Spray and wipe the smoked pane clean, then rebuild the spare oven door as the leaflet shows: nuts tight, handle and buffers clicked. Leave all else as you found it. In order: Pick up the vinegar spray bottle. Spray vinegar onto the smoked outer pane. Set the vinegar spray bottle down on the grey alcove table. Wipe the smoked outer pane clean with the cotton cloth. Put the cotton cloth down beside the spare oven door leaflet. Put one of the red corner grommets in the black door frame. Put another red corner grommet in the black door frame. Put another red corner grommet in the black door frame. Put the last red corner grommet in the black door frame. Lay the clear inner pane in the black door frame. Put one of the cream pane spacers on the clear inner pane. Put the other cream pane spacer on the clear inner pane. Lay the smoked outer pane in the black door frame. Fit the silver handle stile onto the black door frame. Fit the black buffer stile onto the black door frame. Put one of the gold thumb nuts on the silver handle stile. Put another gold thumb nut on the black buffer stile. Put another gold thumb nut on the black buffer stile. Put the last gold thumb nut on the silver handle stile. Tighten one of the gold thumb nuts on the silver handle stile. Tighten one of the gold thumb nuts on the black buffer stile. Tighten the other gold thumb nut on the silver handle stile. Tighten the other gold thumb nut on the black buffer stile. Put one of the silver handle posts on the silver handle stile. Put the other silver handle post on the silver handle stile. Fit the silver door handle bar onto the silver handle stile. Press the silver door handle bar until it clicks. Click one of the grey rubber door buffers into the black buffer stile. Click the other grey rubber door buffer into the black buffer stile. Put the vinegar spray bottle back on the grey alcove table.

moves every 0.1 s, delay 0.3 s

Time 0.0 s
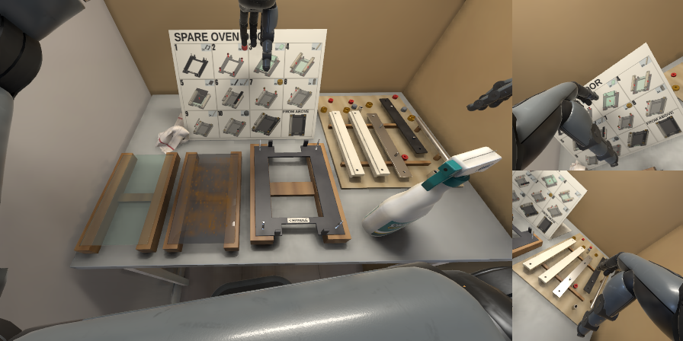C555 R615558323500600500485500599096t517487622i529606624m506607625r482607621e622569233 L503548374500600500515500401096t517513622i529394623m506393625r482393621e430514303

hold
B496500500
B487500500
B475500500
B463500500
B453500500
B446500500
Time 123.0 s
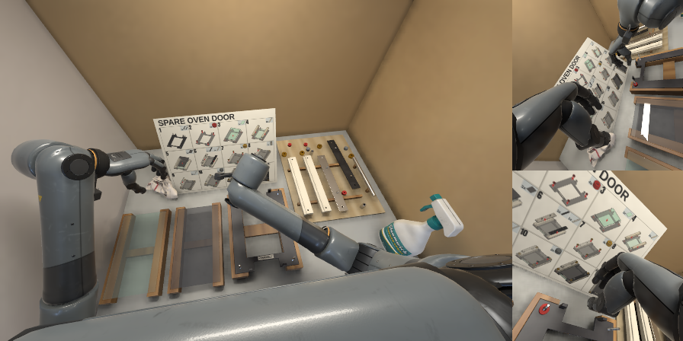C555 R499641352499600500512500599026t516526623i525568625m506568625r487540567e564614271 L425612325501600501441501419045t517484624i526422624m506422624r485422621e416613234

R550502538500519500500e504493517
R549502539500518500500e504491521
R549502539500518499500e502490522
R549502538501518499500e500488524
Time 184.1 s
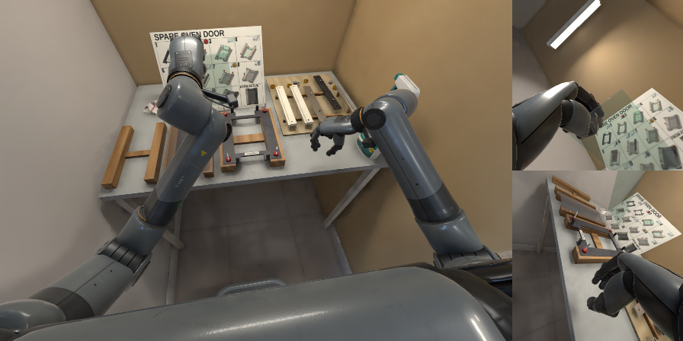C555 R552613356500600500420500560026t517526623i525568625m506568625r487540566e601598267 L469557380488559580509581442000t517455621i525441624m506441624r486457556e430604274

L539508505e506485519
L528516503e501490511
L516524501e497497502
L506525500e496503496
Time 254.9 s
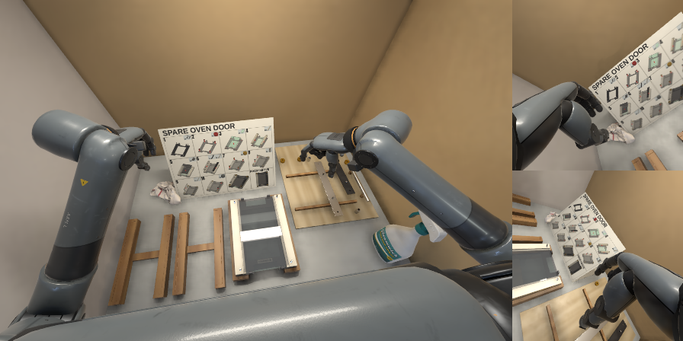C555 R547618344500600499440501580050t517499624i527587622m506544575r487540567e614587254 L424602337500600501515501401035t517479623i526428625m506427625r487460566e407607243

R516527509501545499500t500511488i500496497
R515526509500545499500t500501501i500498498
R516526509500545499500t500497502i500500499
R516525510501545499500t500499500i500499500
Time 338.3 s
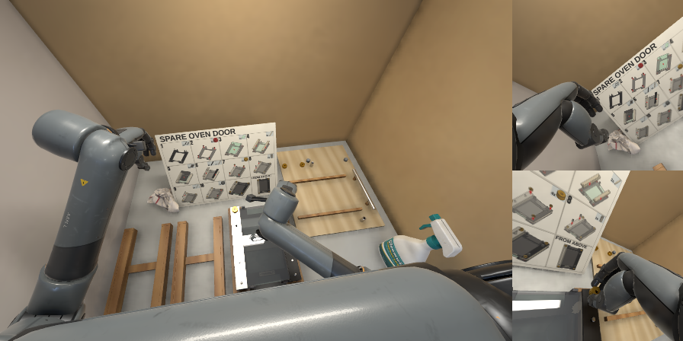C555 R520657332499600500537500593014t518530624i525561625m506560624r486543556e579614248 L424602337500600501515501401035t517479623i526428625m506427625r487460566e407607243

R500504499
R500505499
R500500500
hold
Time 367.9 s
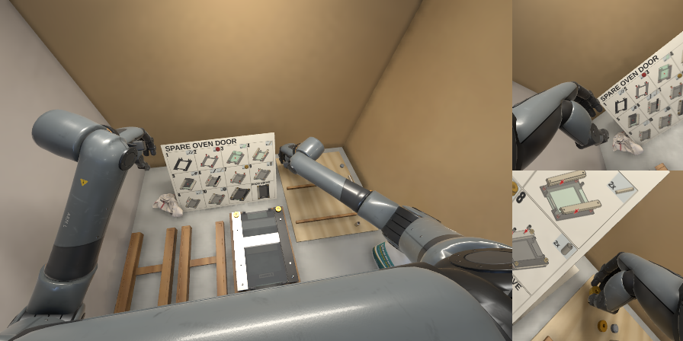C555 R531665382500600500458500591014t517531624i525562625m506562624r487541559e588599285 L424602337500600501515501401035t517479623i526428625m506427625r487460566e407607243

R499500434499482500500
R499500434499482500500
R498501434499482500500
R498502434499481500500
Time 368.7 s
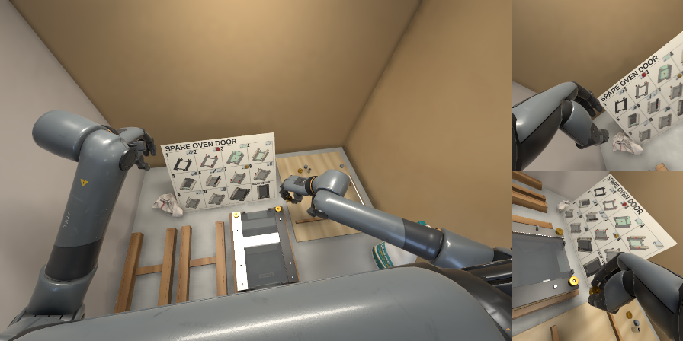C555 R530661329500600501419500559014t517531624i525562625m506562624r487542557e614586259 L424602337500600501515501401035t517479623i526428625m506427625r487460566e407607243

R499501434499481500500
R498501436499482500500
R499505443499484500500
R499510452499486500500
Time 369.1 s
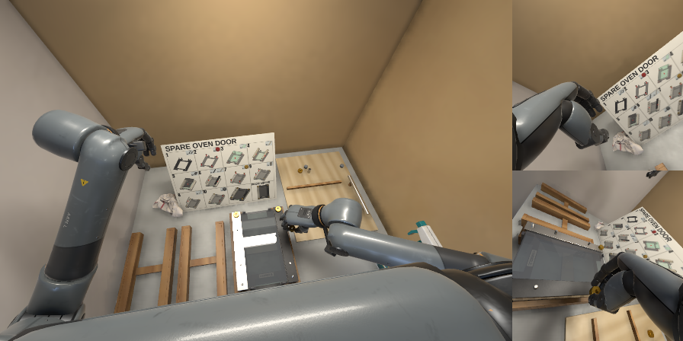C555 R530661301500600500406499535014t517531624i525562625m506562624r487542557e621574251 L424602337500600501515501401035t517479623i526428625m506427625r487460566e407607243

R499512464499489501500
R500511476499493501500
R501507488499496500500
hold
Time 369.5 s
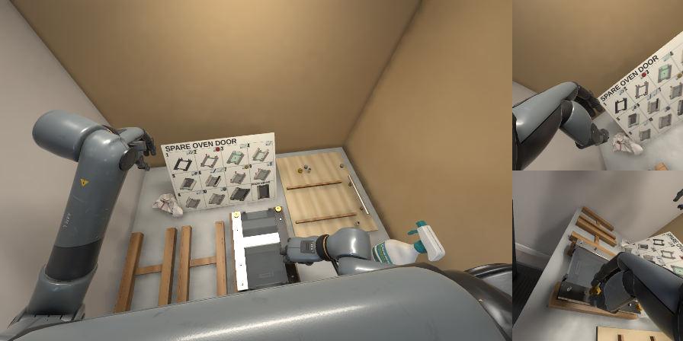C555 R530664280499600500401499515014t517531624i525562625m506562624r487542557e623570247 L424602337500600501515501401035t517479623i526428625m506427625r487460566e407607244

hold
hold
R499501499
R499501497
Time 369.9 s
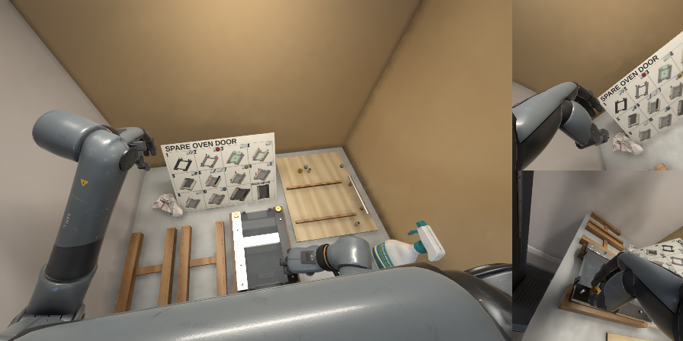C555 R530666277499600499401499511014t517531624i525562625m506562624r487542557e623570247 L424602337500600501515501401035t517479623i526428625m506427625r487460566e407607243

R500502495
R499502494
R499502495
R499502495
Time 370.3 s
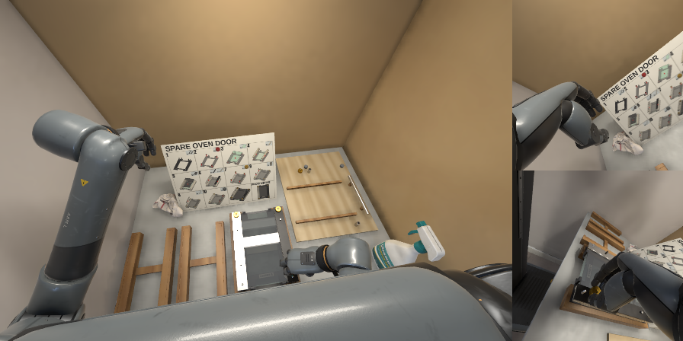C555 R530667275499600499401499511014t517531624i525562625m506562624r487542557e623571246 L424602337500600501515501401035t517479623i526428625m506427625r487460566e407607243

R499502495
R500503496
R500504498
R500505500
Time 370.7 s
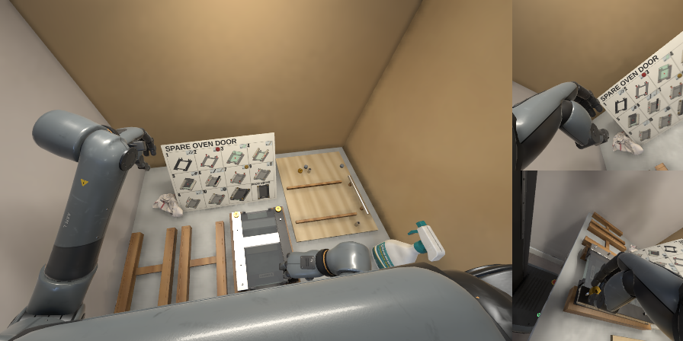C555 R529668273499600499401499511014t517531624i525562625m506562624r487542557e623571244 L424602337500600501515501401035t517479623i526428625m506427625r487460566e407607243

R500504500
R500504500
R500504500
R500504500
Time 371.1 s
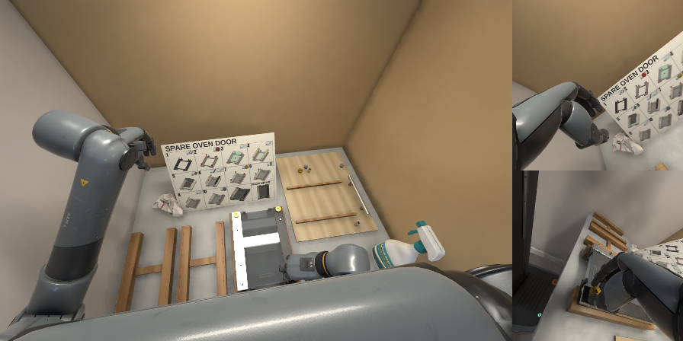C555 R529670273499600499401499511014t517531624i525562625m506562624r487542557e622573243 L424602337500600501515501401035t517479623i526428625m506427625r487460566e407607243

R500504500
R500504500
R500503500
R500502500
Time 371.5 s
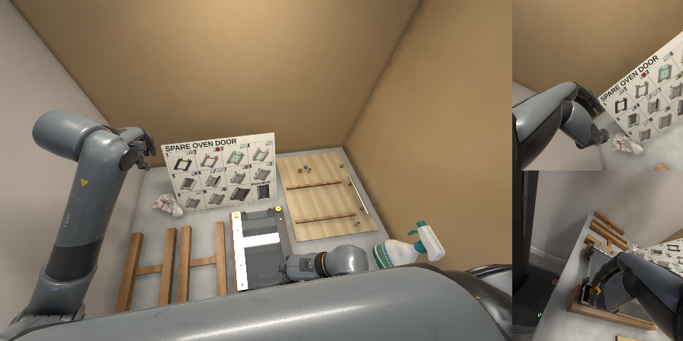C555 R529671273499600499401499511014t517531624i525562625m506562624r487542557e621574243 L424602337500600501515501401035t517479623i526428625m506427625r487460566e407607243

hold
R500500500t502509498r500501499
hold
hold
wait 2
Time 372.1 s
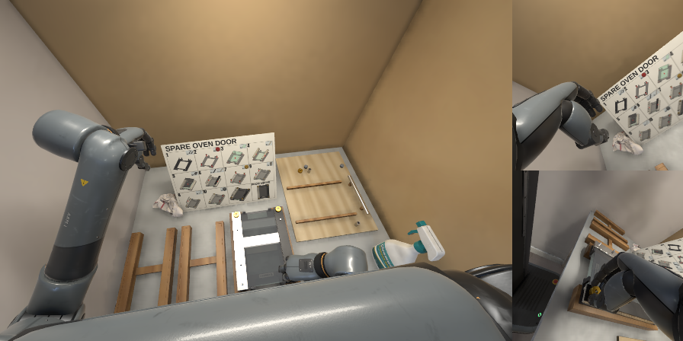C555 R529672273499600499401499511016t517530624i525563625m506563624r486543556e621574243 L424602337500600501515501401035t517479623i526428625m506427625r487460566e407607243

hold
Rt502507498i500496499
Rt501503500i500498500m500499500
Rt500499500i500501500m500501500
Rt500499500i500501500
Rt500498500i500502500m500502500
Rt500498500i500502500m500503500
Rt500495500i501506500m500506500r500499501
Rt500494499i501507499m500506500r500499505
Ri500505499m500504500r500497506
Rt500498500i500502500r500498507
Rr500499505
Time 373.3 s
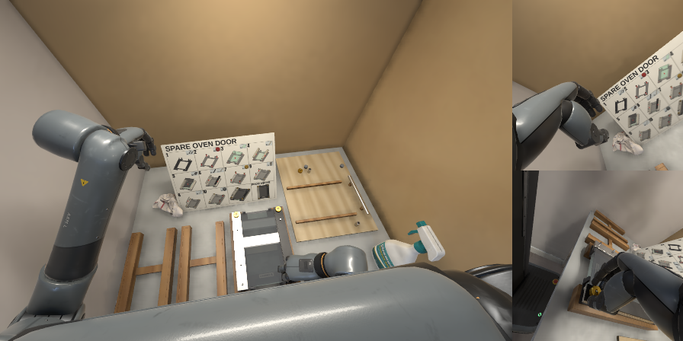C555 R529672273499600499401499511026t517525624i525568625m506568624r487542558e621574243 L424602337500600501515501401035t517479623i526428625m506427625r487460566e407607243

Rr500500504
R500499500
R500490500
R501480502500501500500r500500501
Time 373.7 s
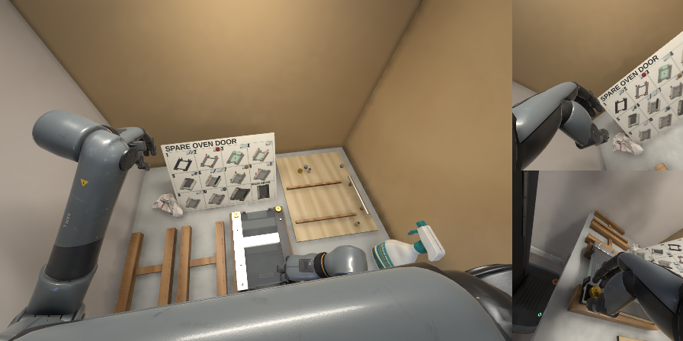C555 R529672273499600499401499511030t517523624i526570625m506570624r487540565e621574243 L424602337500600501515501401035t517479623i526428625m506427625r487460566e407607243

R503477514500505500500
R505480530500509500500
R508488545500514500500
R511495557500518500500
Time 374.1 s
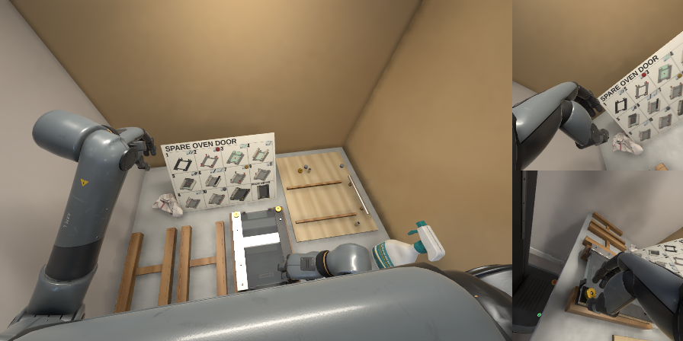C555 R530665275499600499401499514030t517523624i526570625m506570624r487540567e623570244 L424602337500600501515501401035t517479623i526428625m506427625r487460566e407607243

R512498561500520500500
R512499561500520499500
R512499561501520499500
R512499562501520500500
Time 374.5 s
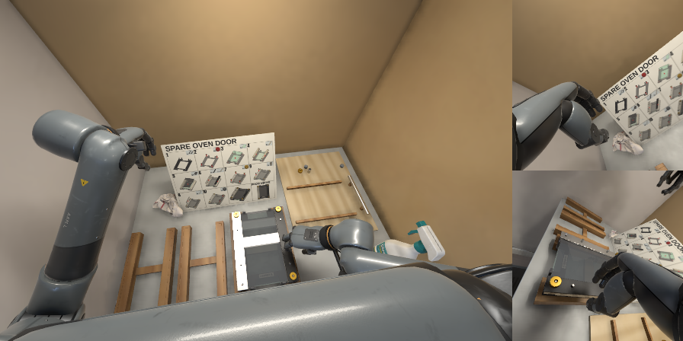C555 R534662298499600499408500539030t517523624i526570625m506570624r487540567e623571248 L424602337500600501515501401035t517479623i526428625m506427625r487460566e407607243

R512499561501520500500
R512499561501519499500
R512499561501520499500
R512499561501520500500
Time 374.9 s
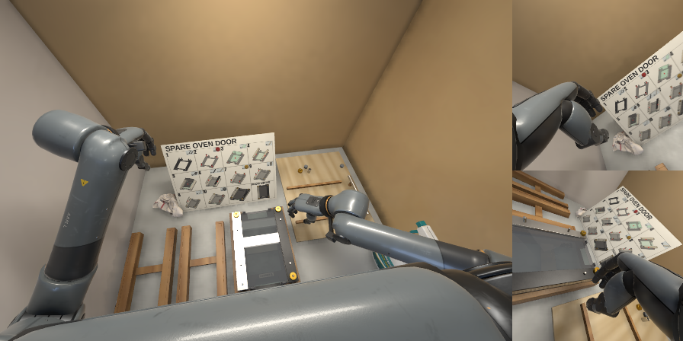C555 R539662325499600499424500564030t517523624i526570625m506570624r487540567e618580253 L424602337500600501515501401035t517479623i526428625m506427625r487460566e407607243

R512500560501520500500
R512500560500520499500
R512500560500519499500
R512502560501519499500
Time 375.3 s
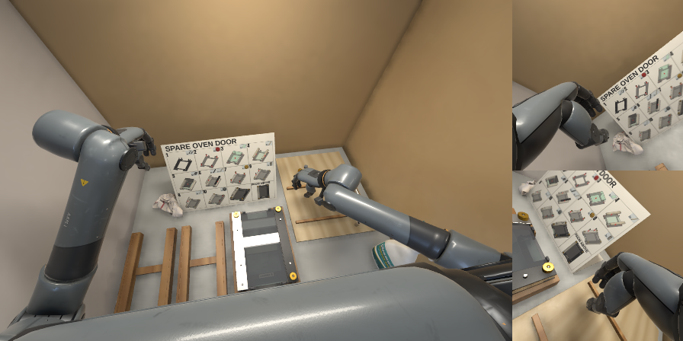C555 R544662352499600499446500584030t517523624i526570625m506570624r487540567e610591262 L424602337500600501515501401035t517479623i526428625m506427625r487460566e407607243

R510510554501518499500
R508519545501516499500
R506523532501512499500
R504520519501508499500
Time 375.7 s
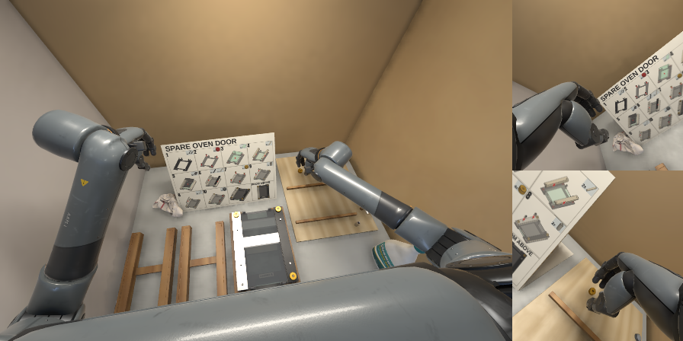C555 R549663378499600498472501596030t517523624i526570625m506570624r487540567e597598276 L424602337500600501515501401035t517479623i526428625m506427625r487460566e407607243

R502512508
hold
R500501499
R500501499501500500500
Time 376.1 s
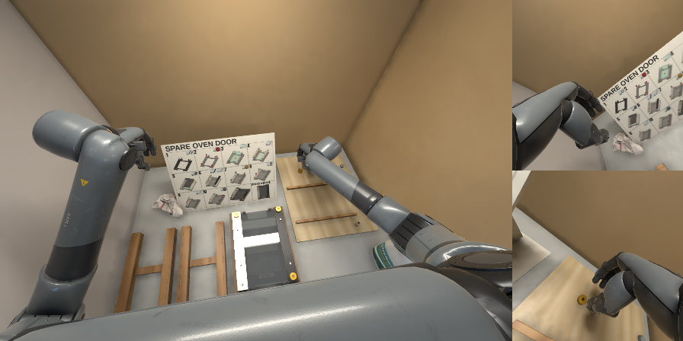C555 R551671388499600499485501599030t517523624i526570625m506570624r487540567e587601283 L424602337500600501515501401035t517479623i526428625m506427625r487460566e407607243

R500501500
hold
R500501500
R501511499
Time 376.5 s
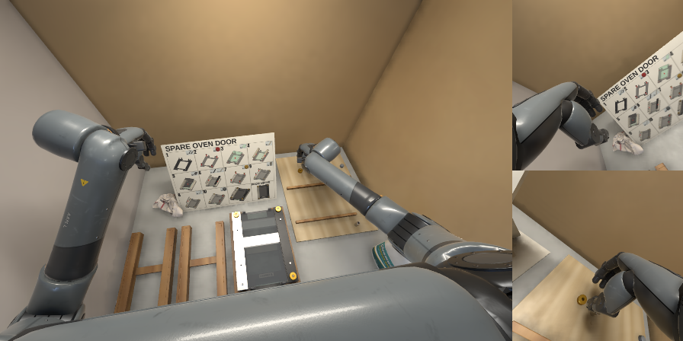C555 R551672388499600500485500599030t517523624i526570625m506570624r487540567e587602283 L424602337500600501515501401035t517479623i526428625m506427625r487460566e407607243

R501523499
R501528499
R500527500
R500521500
R500514500
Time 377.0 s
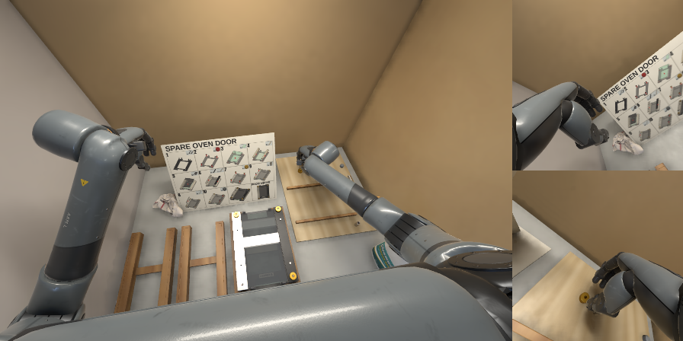C555 R551678388499600500485500599030t517523624i526570625m506570624r487540567e583603283 L424602337500600501515501401035t517479623i526428625m506427625r487460566e407607243

R500507499
hold
hold
hold
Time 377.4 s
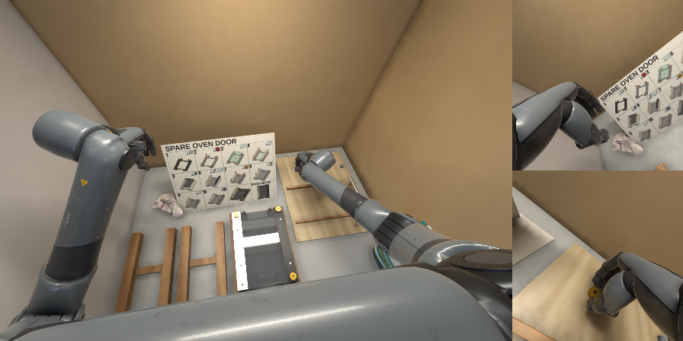C555 R551686388499600500485500599030t517523624i526570625m506570624r487540567e579604284 L424602337500600501515501401035t517479623i526428625m506427625r487460566e407607243

Rt500503500i500497500m500498501
Rt500506500i499494500m500496501
Rm500495500
Rt500507500i499494500m500494500
Rt500506500i499494500m500494500
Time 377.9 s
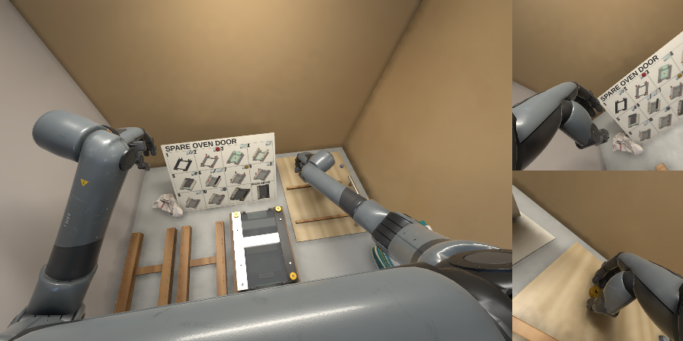C555 R551686388500600500485500599028t517524624i525569625m506569625r487540567e579604284 L424602337500600501515501401035t517479623i526428625m506427625r487460566e407607243

Rt500506500i499494500m500494500
Rt500503499i500497499m500498499
Rt501507498i500497499m500498499r500500499
Rt501511497i500495498m500496498r500500497
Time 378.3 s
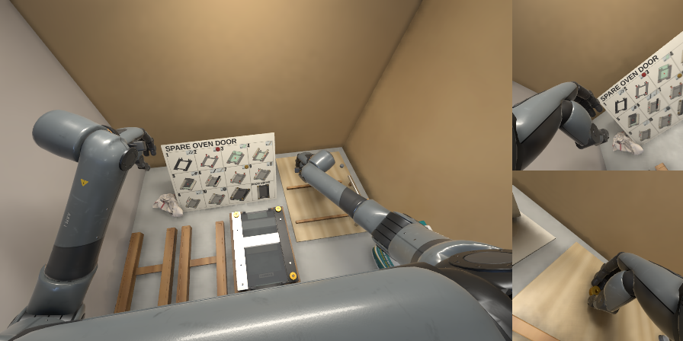C555 R551686388499600500485500599016t517529625i525562625m506563625r487540567e579604285 L424602337500600501515501401035t517479623i526428625m506427625r487460566e407607243

Rt501511497
Rt501511497r500500497
Rr500500497
hold
R500500501i500494498m500495498r500500497
